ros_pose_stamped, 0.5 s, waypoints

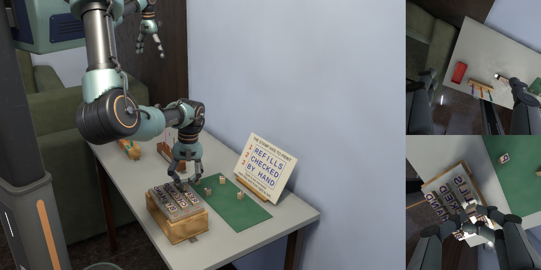R 228 -341 131, -5 4 -100, 70 -71 -6, 2, tips 0 -18 145, 12 12 145, -12 -12 128. L 657 237 375, 0 0 -100, 0 -100 0, 126, tips 0 75 145, 12 -74 147, -12 -74 147. Base. Camera -433 -934 733, 70 56 -44, 62 -78 -1
right_pose: {position: {x: 0.2277, y: -0.3407, z: 0.1311}, orientation: {x: -0.925, y: -0.378, z: 0.018, w: 0.027}}
right_gripper: {position: 0.0017}
right_thumb: {thumb_x: 0.0000, thumb_y: -0.0185, thumb_z: 0.1446}
right_index: {index_x: 0.0115, index_y: 0.0125, index_z: 0.1450}
right_middle: {middle_x: -0.0115, middle_y: -0.0118, middle_z: 0.1281}
left_pose: {position: {x: 0.6565, y: 0.2372, z: 0.3750}, orientation: {x: -1.000, y: 0.000, z: 0.001, w: 0.001}}
left_gripper: {position: 0.1261}
left_thumb: {thumb_x: 0.0000, thumb_y: 0.0751, thumb_z: 0.1454}
left_index: {index_x: 0.0115, index_y: -0.0741, index_z: 0.1465}
left_middle: {middle_x: -0.0115, middle_y: -0.0741, middle_z: 0.1465}
base: {forward: 0.0000, left: 0.0000, turn_left: 0.000}

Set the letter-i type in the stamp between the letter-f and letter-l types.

right_pose: {position: {x: 0.2282, y: -0.3413, z: 0.1243}, orientation: {x: -0.920, y: -0.390, z: 0.018, w: 0.027}}
right_gripper: {position: 0.0004}
right_thumb: {thumb_x: 0.0000, thumb_y: -0.0133, thumb_z: 0.1427}
right_index: {index_x: 0.0115, index_y: 0.0070, index_z: 0.1428}
right_middle: {middle_x: -0.0115, middle_y: -0.0121, middle_z: 0.1279}
left_pose: {position: {x: 0.6564, y: 0.2373, z: 0.3749}, orientation: {x: -1.000, y: 0.000, z: 0.001, w: 0.001}}
base: {forward: -0.0001, left: 0.0002, turn_left: 0.000}
